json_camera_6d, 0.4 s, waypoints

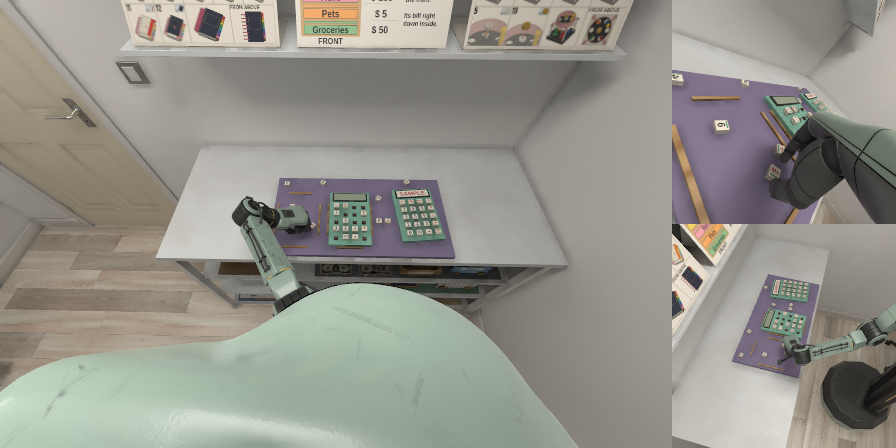R -141 16 1000, 8 49 87, 89 -43 16, 16, tips 20 32 148, 20 81 150, 8 53 89, -13 49 80. Base. Camera 1754, 0 -53 -85
{"arm": {"position": [-0.141, 0.016, 1.000], "rotation": [-0.450, -0.757, 0.473, 0.889, -0.428, 0.162], "gripper": 0.016, "thumb": [0.020, 0.032, 0.148], "index": [0.020, 0.081, 0.150], "middle": [0.008, 0.053, 0.089], "ring": [-0.013, 0.049, 0.080]}, "base": [0.000, 0.000, 0.000]}

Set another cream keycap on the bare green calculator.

{"arm": {"position": [-0.139, 0.024, 1.016], "rotation": [-0.443, -0.761, 0.474, 0.893, -0.422, 0.157], "gripper": 0.006, "thumb": [0.019, 0.039, 0.149], "index": [0.021, 0.075, 0.150], "middle": [0.007, 0.052, 0.089], "ring": [-0.013, 0.048, 0.079]}, "base": [-0.001, 0.000, 0.000]}
